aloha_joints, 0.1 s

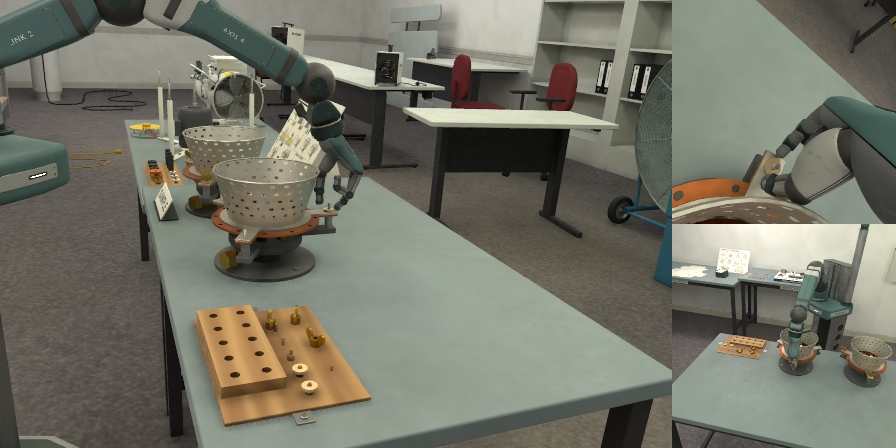R joints -40 55 63 43 1, 569 442 112, -25 -19 -95, 74 59 -32, 13, tips 15 28 124, 15 67 125, 7 44 69. Torso joints 640. Base. Camera 1071 -599 459, -40 86 -32, 90 44 5
[-0.692, 0.964, 1.098, 0.754, 0.023, 0.13, 0.015, 0.028, 0.124, 0.015, 0.067, 0.125, 0.007, 0.044, 0.069, 0.640, 0.000, 0.000, 0.000]

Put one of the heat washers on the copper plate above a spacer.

[-0.689, 0.960, 1.064, 0.792, 0.021, 0.13, 0.015, 0.028, 0.124, 0.015, 0.067, 0.125, 0.007, 0.044, 0.071, 0.640, 0.000, 0.000, 0.000]
